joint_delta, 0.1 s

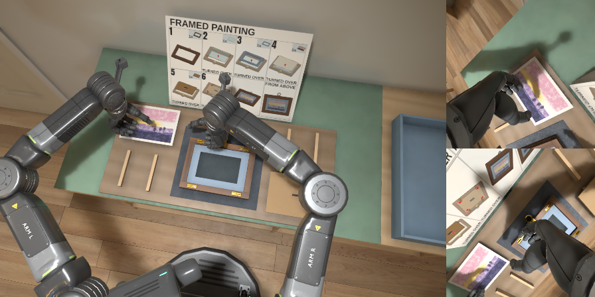R joints 111 10 -93 71 -76 82 -31, 564 74 97, 0 74 -67, 6 -67 -74, 55, tips 15 12 124, 21 82 126, 4 82 125, -13 82 122, -27 84 110. L joints 115 47 -100 83 98 -94 126, 562 265 84, 0 -57 -82, 1 -82 57, 56, tips 15 -11 124, 21 -82 125, 4 -82 126, -13 -82 121, -27 -84 109. Torso joints 179. Base. Camera 199 -82 1012, 33 8 -94, 18 -98 -2

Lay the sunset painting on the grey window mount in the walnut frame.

R475454517419512440457500t500500501i500500500m500500501r500500500l500500500 L507471465435474499457501t500500500i500500500m500500499r500500500l500500500 T499
